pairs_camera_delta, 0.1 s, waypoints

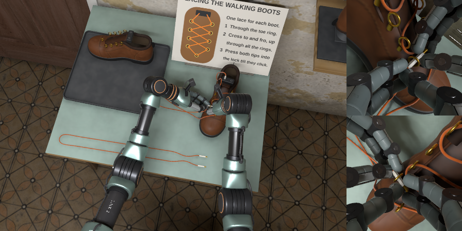R 159 -30 1389, -21 3 98, 87 -46 20, 0, tips 0 -10 146, 12 7 147, -12 4 147. L 123 -37 1413, 80 29 53, 21 68 -70, 0, tips 0 2 146, 12 -4 148, -12 -2 146. Base. Camera 2144, 1 -36 -93

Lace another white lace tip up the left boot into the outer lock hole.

R: position x=+0 y=+0 z=+0 rotation rx=-0.5 ry=+0.1 rz=+0.3 thumb thumb_x=+0 thumb_y=+8 thumb_z=-3 index index_x=+0 index_y=-7 index_z=-3 middle middle_x=+0 middle_y=-5 middle_z=-2 | L: position x=+0 y=+0 z=+0 thumb thumb_x=+0 thumb_y=-6 thumb_z=-3 index index_x=+0 index_y=+7 index_z=-4 middle middle_x=+0 middle_y=+2 middle_z=-1 | base forward=+0 left=+0 turn_left=+0.0
